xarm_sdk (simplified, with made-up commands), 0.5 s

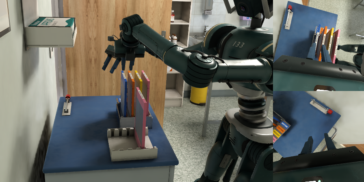R 574 -382 1087, 49 38 -78, 74 -66 14, 40. L 522 -52 1193, 0 -51 -86, -100 1 -1, 19. Base. Camera 676 1072 1510, -16 -92 -35, -99 16 3
right.set_servo_cartesian([574.0, -382.4, 1087.2, 169.7, -37.5, 54.6])
right.set_gripper_position(306)
left.set_servo_cartesian([521.6, -52.4, 1192.5, -179.3, -30.4, -91.1])
left.set_gripper_position(148)
base.move(0.0, 0.0, 0.0)

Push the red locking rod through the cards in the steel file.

right.set_servo_cartesian([587.3, -435.0, 1053.8, 163.1, -32.4, 73.0])
left.set_servo_cartesian([479.7, 59.9, 1206.6, -179.6, -30.5, -91.0])
base.move(0.0, -0.2, 0.0)
